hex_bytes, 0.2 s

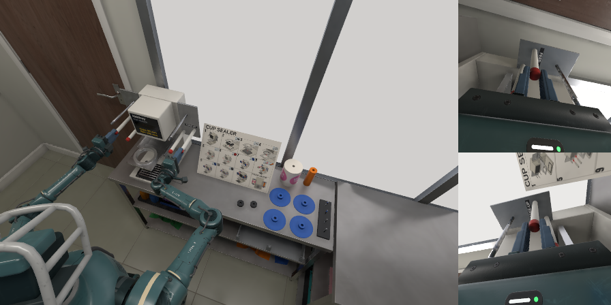R -216 858 722, 31 -1 95, 0 100 1, 20. L -576 857 843, 32 0 95, 0 -100 0, 20. Base. Camera 1077, 2 76 64, 100 -3 0

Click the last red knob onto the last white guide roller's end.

800800800800800800FFF800800800800800800FFF800800800
